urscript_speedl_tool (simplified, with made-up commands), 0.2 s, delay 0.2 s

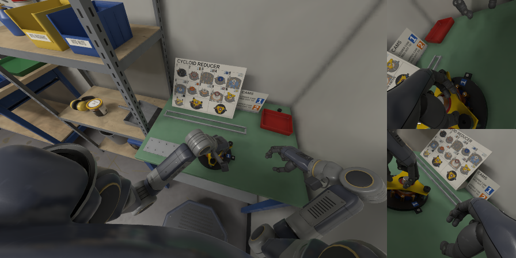R 329 517 203, -23 97 11, -22 -16 96, 36, tips 15 21 124, 23 73 125, 6 72 125, -10 40 66, -22 39 59. L 115 563 260, -1 100 0, -81 -1 -59, 32, tips 10 -25 123, 24 -72 125, 6 -72 125, -10 -40 66, -21 -39 59. Base. Head 16 54. Camera 643, 0 81 59, 100 0 0

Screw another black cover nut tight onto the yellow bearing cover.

right: speedl(in_tool([0.000, 0.000, 0.000, 0.00, 0.00, 0.00]), a=5)
right: rq_move(159)
right: set_thumb([0.000, 0.000, 0.000])
right: set_index([0.000, 0.000, 0.000])
right: set_middle([0.000, 0.000, 0.000])
right: set_ring([0.000, 0.000, 0.000])
right: set_little([0.000, 0.000, 0.000])
left: speedl(in_tool([0.032, 0.038, -0.002, 0.00, 0.00, 0.00]), a=5)
left: rq_move(168)
left: set_thumb([-0.008, 0.031, 0.004])
left: set_index([0.000, 0.000, 0.000])
left: set_middle([0.000, 0.000, 0.000])
left: set_ring([0.000, 0.000, 0.000])
left: set_little([0.000, 0.000, 0.000])
set_base([0.000, 0.000, 0.00])
set_head([0.00, 0.00])
